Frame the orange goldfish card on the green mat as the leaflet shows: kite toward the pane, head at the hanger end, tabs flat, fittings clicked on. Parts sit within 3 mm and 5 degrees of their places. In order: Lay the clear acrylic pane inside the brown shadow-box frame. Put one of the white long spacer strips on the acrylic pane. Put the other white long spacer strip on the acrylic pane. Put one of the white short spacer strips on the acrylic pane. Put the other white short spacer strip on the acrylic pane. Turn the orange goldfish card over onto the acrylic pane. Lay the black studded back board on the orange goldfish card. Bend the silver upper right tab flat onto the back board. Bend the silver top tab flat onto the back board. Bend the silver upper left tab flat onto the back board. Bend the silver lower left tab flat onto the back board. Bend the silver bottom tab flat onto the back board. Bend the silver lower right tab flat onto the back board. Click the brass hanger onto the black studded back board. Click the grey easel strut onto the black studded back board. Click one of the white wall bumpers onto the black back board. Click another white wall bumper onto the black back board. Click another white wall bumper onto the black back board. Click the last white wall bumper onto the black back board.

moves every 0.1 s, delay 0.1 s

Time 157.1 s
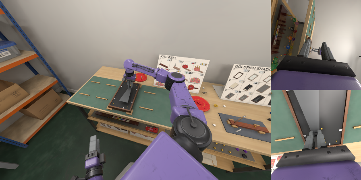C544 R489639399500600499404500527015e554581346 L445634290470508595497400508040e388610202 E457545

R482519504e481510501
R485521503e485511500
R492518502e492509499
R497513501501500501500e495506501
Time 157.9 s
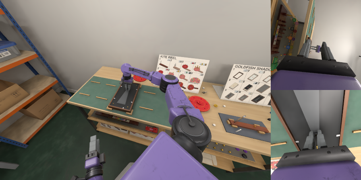C544 R483648400500600500404500527015e547585347 L445634290470508595497400508040e388610202 E457545

hold
hold
R500501500
R500500500499500500515
R500500500499500500509
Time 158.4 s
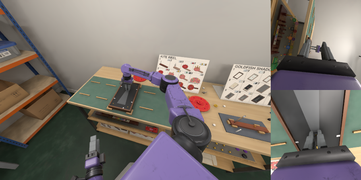C544 R483648400500600500404500527015e547585347 L445634290470508595497400508040e388610202 E457545

hold
hold
R500498500
R501488500
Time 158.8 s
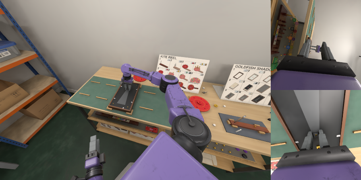C544 R483648400500600500404500527024e547585347 L445634290470508595497400508040e388610202 E457545

R504477499500500500540
R515467493500500500540
R529463487500499500532
R545468480
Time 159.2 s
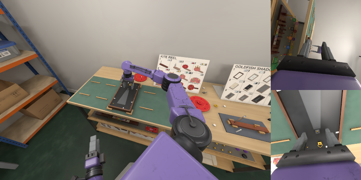C545 R486641399500600500404500527070e550583346 L445634290470508595497400508040e388610202 E457545

R557476476500498500500
R564483473
R566486472500498499500
R566486471499498499500
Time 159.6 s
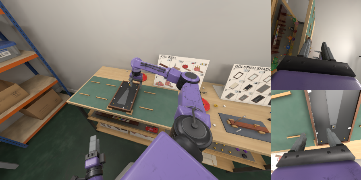C544 R501633392499600501403499525070e569578342 L445634290470508595497400508040e388610202 E457545

R563487472499498499500
R553488476
R540492482
R524495489
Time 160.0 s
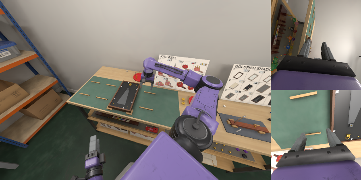C544 R524628383500600501403499523070e588576330 L445634290470508595497400508040e388610202 E457545

hold
hold
hold
hold
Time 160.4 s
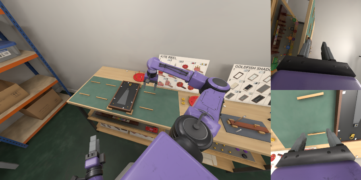C544 R528627380500600501403500523070e593575326 L445634290470508595497400508040e388610202 E457545

B500500498
B500500490
B500500478
R502500500 B499500466
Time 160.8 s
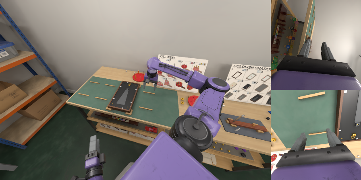C544 R528627380500600500403500523070e593575326 L445634290470508595497400508040e388610202 E457545

B500500456
B500500447
R501500500 L501500501 B500500437
B500500430
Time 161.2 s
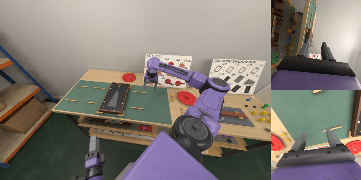C544 R529627380500600500403500523070e590575328 L445634290470508595497400508040e388610199 E457545

B501500425
B501500422
B501500419
B501500419
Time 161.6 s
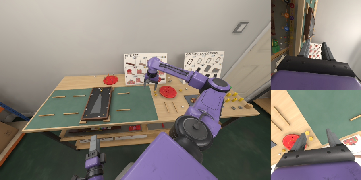C545 R529627380500600500403500523070e590575328 L445634291470508595497400508040e389610199 E457545

B501500420
B501500423
B501500428
B501500435
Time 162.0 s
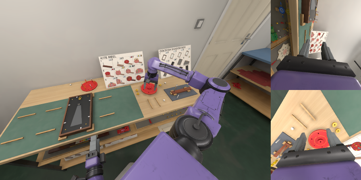C545 R529627380500600500403500523070e593575326 L445634291470508595497400508040e388610202 E457545

B501500443
B501500452
L499500499 B501501462
B501501473
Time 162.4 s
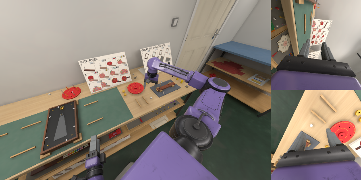C544 R529627380500600500403500523070e591575327 L445634291470508595497400508040e388610201 E457545

R498500500 B501501485
R497499500500499500500 L499500499
hold
hold
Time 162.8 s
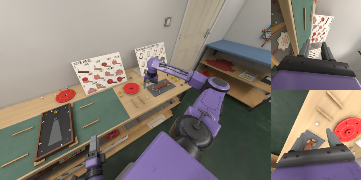C544 R528627381500600500403500523070e593575326 L445634290470508595497400508040e388610202 E457545

hold
hold
R497512501 B500500500
R495524502500499500500
R495535502
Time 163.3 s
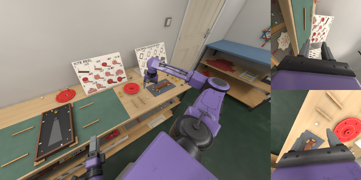C544 R528627381500600500403500523070e592575326 L445634290470508595497400508040e388610202 E457545

R498536501
R500526500
R500514499
hold
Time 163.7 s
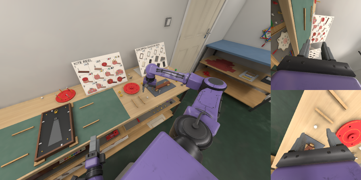C545 R527639381500600500402500522070e591576327 L445634290470508595497400508040e388610202 E457545

hold
hold
hold
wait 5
R501511500500500500460
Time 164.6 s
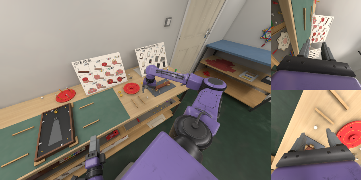C544 R527640381500600500402500522070e591576327 L445634290470508595497400508040e388610202 E457545

R501522500500500500460
R501531500500500500470
R501532500
R501529500
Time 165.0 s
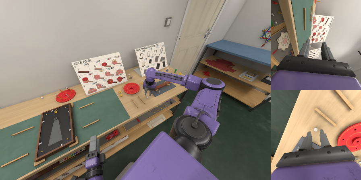C544 R527646381500600500402500522029e591577328 L445634290470508595497400508040e388610202 E457545

R500523500
R500515499
hold
hold
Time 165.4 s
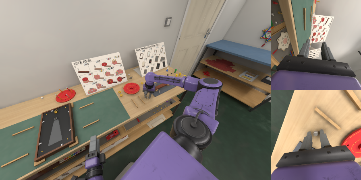C544 R527655381500600500402500522029e590578329 L445634290470508595497400508040e388610202 E457545

hold
hold
R500500500500500500471
hold
hold
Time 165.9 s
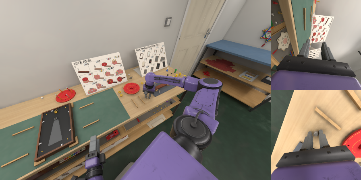C544 R527655381500600500402500522015e590578329 L445634290470508595497400508040e388610202 E457545

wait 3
R500485500
R500470500
R499453500
R497445498500499500500
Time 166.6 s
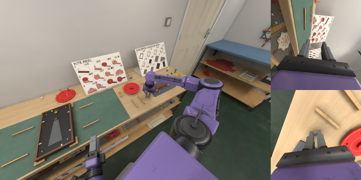C545 R527651381500600500402500522014e590577328 L445634290470508595497400508040e388610202 E457545

R483447491499495499500
R466455482499490499500
R448471473499485499500
R436485467500481500500
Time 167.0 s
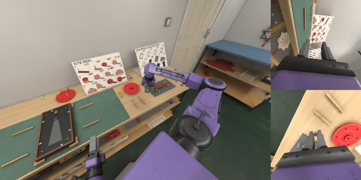C544 R522634379500600500401500517014e590576329 L445634290470508595497400508040e388610202 E457545

R429494463500480500500
R427497462500479500500e456502528 Le500500500
R427498461500479500500e450503527
R427498461500479501500e446504525
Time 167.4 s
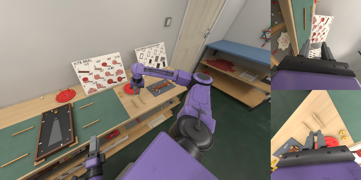C544 R503630369500600500400500498014e578575337 L445634290470508595497400508040e388610202 E457545

R428498460500479501500e441501522
R428497459499479501500e438500518
R430497457500479501500e435500513
R431497455500479501500e434501508
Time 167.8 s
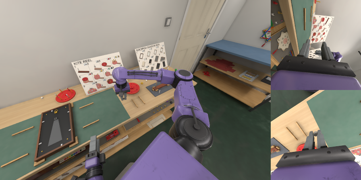C544 R475629354501600500405501470014e559576345 L445634290470508595497400508040e388610202 E457545

R433497453500479501500e433501503
R433497451500479501500e430502497
R434497451500479501500e430500492
R434497450500479501500e430501485
